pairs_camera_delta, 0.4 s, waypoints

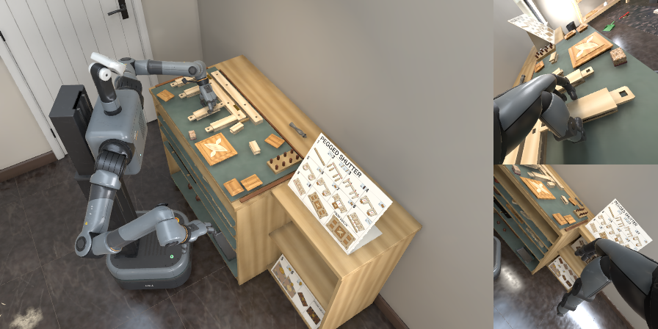R -186 277 1458, 1 65 76, 67 -57 48, 96, tips 17 -13 122, 29 106 123, 6 107 125, -18 107 121. L -210 -291 2108, -8 69 72, -64 -59 49, 23, tips 17 -19 108, 26 -72 110, 6 -45 63, -14 -43 57. Base. Camera 2294, 0 -65 -76

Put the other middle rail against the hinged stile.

R: thumb thumb_x=+0 thumb_y=+0 thumb_z=+0 index index_x=+0 index_y=+0 index_z=+0 middle middle_x=+0 middle_y=+0 middle_z=+0 ring ring_x=+0 ring_y=+0 ring_z=+0 | L: position x=+2 y=+7 z=+12 rotation rx=-2.0 ry=-2.2 rz=+1.2 grip=-15 thumb thumb_x=+1 thumb_y=-7 thumb_z=-2 index index_x=-1 index_y=+8 index_z=-3 middle middle_x=+0 middle_y=+0 middle_z=+0 ring ring_x=+0 ring_y=+0 ring_z=+0 | base forward=+0 left=+0 turn_left=+0.0
